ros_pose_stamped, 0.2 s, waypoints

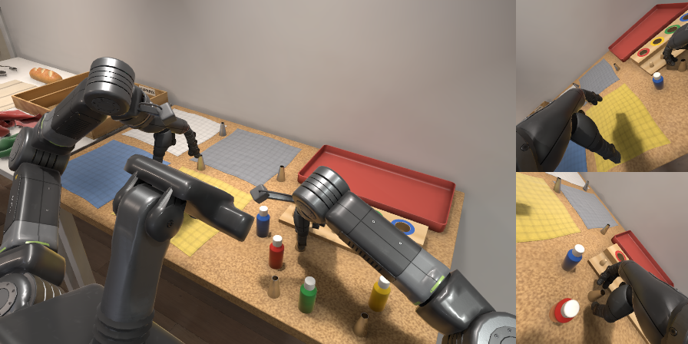R 565 -54 837, 0 0 -100, 91 42 0, 34, tips 15 23 124, 24 72 125, 6 71 125, -10 40 66, -21 39 59. L 479 211 969, 0 0 -100, -100 0 0, 96, tips 15 12 123, 23 -106 124, 6 -106 125, -10 -40 66, -21 -39 59. Base. Camera 35 -262 1380, 71 43 -56, 54 -84 3
right_pose: {position: {x: 0.5653, y: -0.0545, z: 0.8369}, orientation: {x: 0.538, y: 0.843, z: 0.001, w: 0.001}}
right_gripper: {position: 0.0339}
right_thumb: {thumb_x: 0.0152, thumb_y: 0.0227, thumb_z: 0.1240}
right_index: {index_x: 0.0236, index_y: 0.0716, index_z: 0.1249}
right_middle: {middle_x: 0.0065, middle_y: 0.0714, middle_z: 0.1249}
right_ring: {ring_x: -0.0096, ring_y: 0.0404, ring_z: 0.0655}
right_little: {little_x: -0.0209, little_y: 0.0393, little_z: 0.0593}
left_pose: {position: {x: 0.4786, y: 0.2113, z: 0.9685}, orientation: {x: 0.707, y: -0.707, z: 0.000, w: 0.001}}
left_gripper: {position: 0.0960}
left_thumb: {thumb_x: 0.0151, thumb_y: 0.0123, thumb_z: 0.1230}
left_index: {index_x: 0.0233, index_y: -0.1055, index_z: 0.1243}
left_middle: {middle_x: 0.0059, middle_y: -0.1062, middle_z: 0.1253}
left_ring: {ring_x: -0.0097, ring_y: -0.0400, ring_z: 0.0659}
left_little: {little_x: -0.0209, little_y: -0.0393, little_z: 0.0594}
base: {forward: 0.0000, left: 0.0000, turn_left: 0.000}

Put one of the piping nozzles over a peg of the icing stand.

right_pose: {position: {x: 0.5652, y: -0.0544, z: 0.8346}, orientation: {x: 0.538, y: 0.843, z: -0.001, w: 0.001}}
right_gripper: {position: 0.0361}
right_thumb: {thumb_x: 0.0153, thumb_y: 0.0208, thumb_z: 0.1242}
right_index: {index_x: 0.0236, index_y: 0.0724, index_z: 0.1247}
right_middle: {middle_x: 0.0060, middle_y: 0.0719, middle_z: 0.1248}
right_ring: {ring_x: -0.0097, ring_y: 0.0408, ring_z: 0.0657}
right_little: {little_x: -0.0206, little_y: 0.0393, little_z: 0.0597}
left_pose: {position: {x: 0.4783, y: 0.2115, z: 0.9688}, orientation: {x: 0.707, y: -0.707, z: 0.000, w: 0.001}}
left_thumb: {thumb_x: 0.0150, thumb_y: 0.0120, thumb_z: 0.1231}
left_index: {index_x: 0.0231, index_y: -0.1057, index_z: 0.1242}
left_middle: {middle_x: 0.0060, middle_y: -0.1062, middle_z: 0.1253}
left_ring: {ring_x: -0.0098, ring_y: -0.0401, ring_z: 0.0659}
left_little: {little_x: -0.0206, little_y: -0.0393, little_z: 0.0592}
